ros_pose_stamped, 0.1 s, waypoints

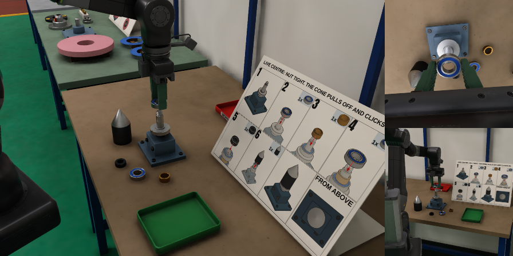R 443 -229 161, 0 0 -100, -39 -92 0, 41. Base. Camera -135 -875 595, 63 58 -51, 68 -74 0
pose: {position: {x: 0.4432, y: -0.2293, z: 0.1609}, orientation: {x: 0.980, y: -0.199, z: -0.002, w: 0.002}}
gripper: {position: 0.0407}
base: {forward: 0.0000, left: 0.0000, turn_left: 0.000}

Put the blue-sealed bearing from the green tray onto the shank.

pose: {position: {x: 0.4447, y: -0.2279, z: 0.1489}, orientation: {x: 0.980, y: -0.199, z: 0.000, w: 0.001}}
gripper: {position: 0.0308}
base: {forward: 0.0006, left: 0.0004, turn_left: -0.001}
